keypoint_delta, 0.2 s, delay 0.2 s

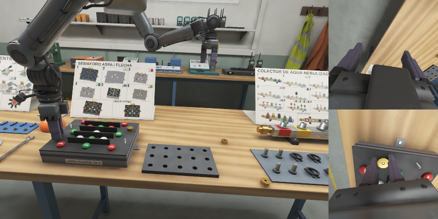R -358 329 542, 0 100 0, -28 0 96, 25. L 255 128 1056, 0 100 0, 31 0 -95, 94. Base. Camera 399, 2 38 93, 100 -4 0

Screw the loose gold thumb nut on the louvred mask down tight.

R500501500476500526523500474 L500500500 B500500500
